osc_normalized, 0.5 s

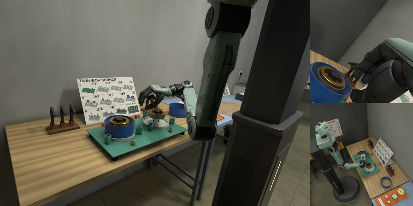R 463 -1 197, 33 53 -78, 36 70 62, 22, tips 20 34 149, 31 76 150, 8 76 150, -13 48 80. Base. Camera -247 589 503, 70 -65 -30, -66 -75 10

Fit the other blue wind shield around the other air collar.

[0.104, -0.690, -0.080, -0.046, 0.048, -0.482, 0.65, -0.004, 0.007, 0.003, 0.002, 0.011, 0.007, 0.000, 0.009, 0.008, 0.000, 0.006, 0.000, 0.000, 0.000, 0.000]
